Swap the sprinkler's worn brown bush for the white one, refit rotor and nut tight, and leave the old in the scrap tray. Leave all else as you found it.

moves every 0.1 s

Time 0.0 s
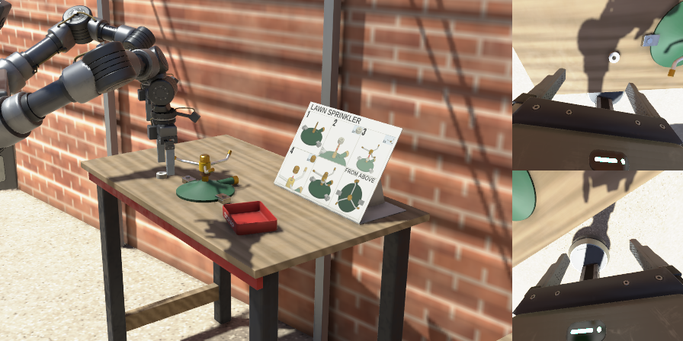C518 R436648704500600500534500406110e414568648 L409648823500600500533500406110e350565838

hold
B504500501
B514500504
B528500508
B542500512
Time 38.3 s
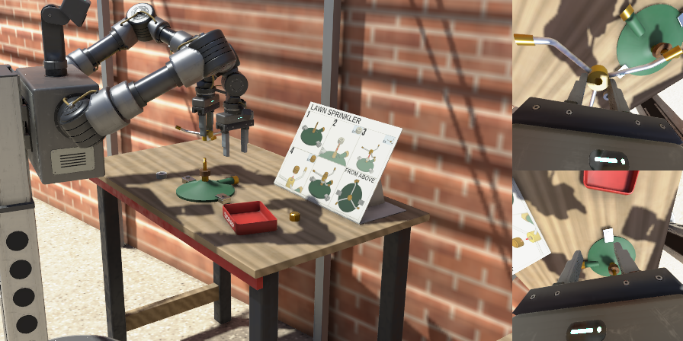C518 R480653756500600500423500437057e470567696 L456655818500600500460500409037e403564842

R448502543 L500514563e488510531
R450503542 L500521558
R452504539 L500529551e496526529
R463508530 L500540538
R476512520 L500547526e505540522
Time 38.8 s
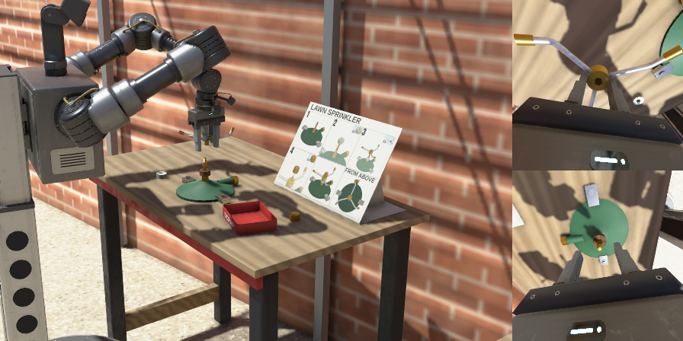C518 R458655774500600499423500437057e466567714 L456668842500600500460500408037e399573856

R490510509 L500550513e507541516
R497505502 L501547504
L500537500
L500526499
L500514499
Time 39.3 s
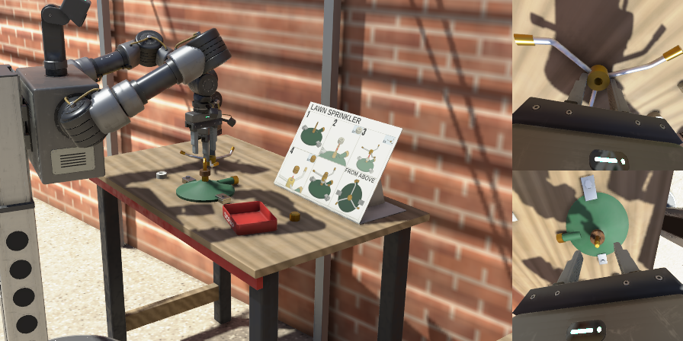C518 R457657775500600500423500437057e466569717 L456685844500600500460500408037e403588861

L500507499500500499518
hold
hold
hold
hold
hold
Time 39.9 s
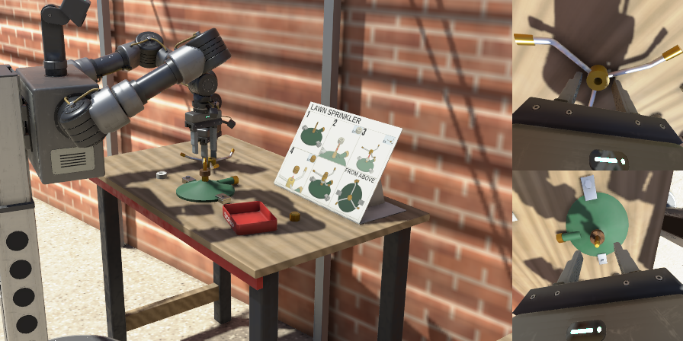C518 R457657775500600500423500437057e466569717 L456687844500600500460500408055e403590861

R500507500 L500493500
R500516500 L500484500
R500527500 L500471500
R500533500500500500497 L500463500
R500532500 L499459500
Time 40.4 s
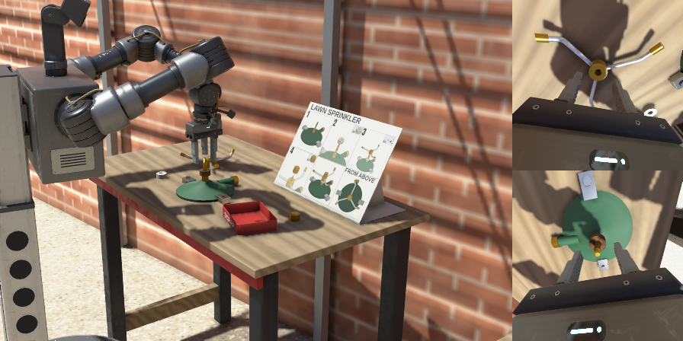C518 R457666775500600500423500437057e468574719 L456678844501600500460500408055e401584861

R500526499 L499459500e493472494
R500520500 L500467499
R500516500 L500476499
R500511500 L500488499
L500495501
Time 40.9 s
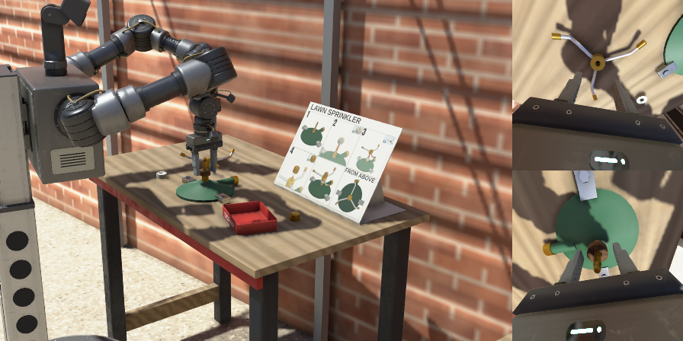C518 R457676775500600500423500437054e470581721 L456664844501600500460501408055e398575859

R500500500500500500497
R499500500500500500460
R499499499500500500460
R500500500500500500462
hold
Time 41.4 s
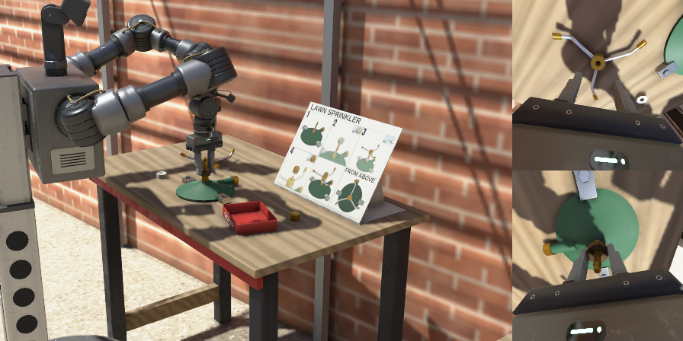C518 R457676775500600500423500437035e470581721 L456664844500600500460500408055e398575859

R500500500
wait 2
R500491500 L493501494
R500481500 L485501487500500500503
R500472500 L472502477
R499469499e492477494 L463502471500499500505
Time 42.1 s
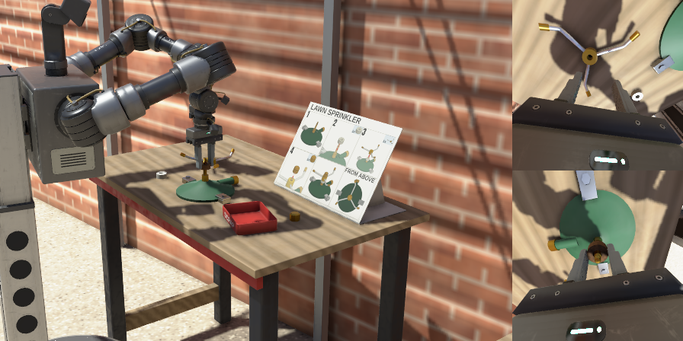C518 R457669775500600500423500437034e469577720 L449665838501600500460501408060e396574862

R499467500 L456504465e488495510
R500467499 L454504463e491495506
R502468496 L454504462e494495503
R505471490 L455506462500500501504e499498500
R511479477 L456512464e504502497
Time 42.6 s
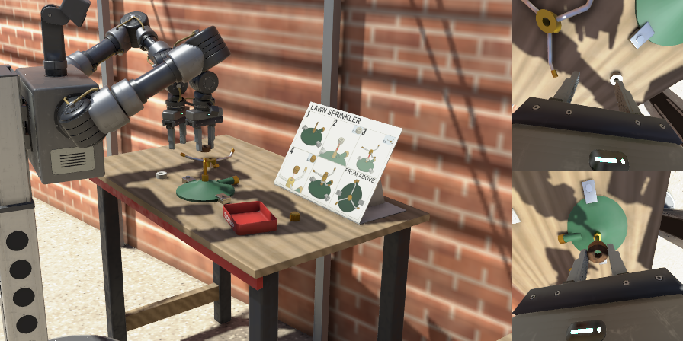C518 R458654773500600500423500437034e466567715 L428667821501600501460501408064e392572864

R518489463 L459520467e511509494
R524499451 L469530474e516518494
R528504445 L479537481e520526494
R529507443 L489536490e517527496
R528507443 L495528496
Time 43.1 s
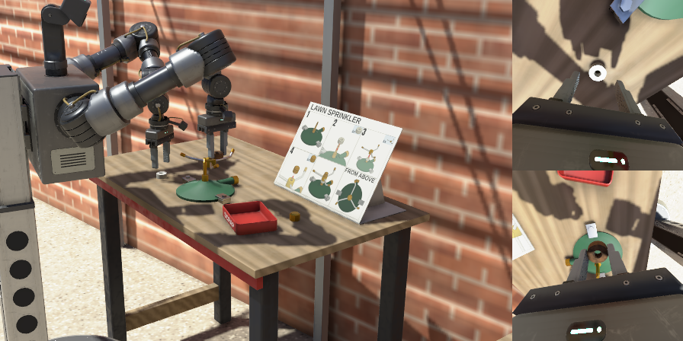C518 R470654750500600500423500437034e470566693 L417682811500600501460500408064e399581861

R527506443 L498515499
R527506442 L499506500
R528506441
R528508443e495510450
R527511445e493510452
